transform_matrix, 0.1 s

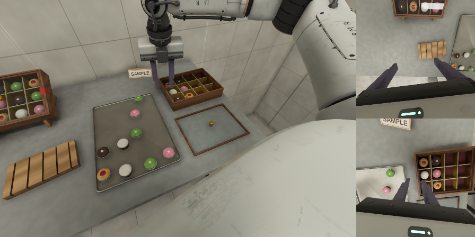R 544 -249 82, 9 -4 -99, -41 -91 0, 42. L 484 290 202, 0 0 -100, 0 -100 0, 128. Head -33 49. Camera 135 -43 410, 55 -36 -76, -55 -84 0
right matrix: 0.909 -0.406 0.091 0.544 -0.404 -0.914 -0.042 -0.249 0.101 0.001 -0.995 0.082; gripper: 0.042
left matrix: 1.000 0.001 -0.001 0.484 0.001 -1.000 0.000 0.290 -0.001 0.000 -1.000 0.202; gripper: 0.128
head: -0.583 0.858

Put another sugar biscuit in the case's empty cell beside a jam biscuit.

right matrix: 0.911 -0.407 0.070 0.515 -0.406 -0.913 -0.027 -0.193 0.075 -0.004 -0.997 0.081
left matrix: 1.000 -0.001 0.000 0.484 -0.001 -1.000 -0.001 0.290 0.000 0.001 -1.000 0.202
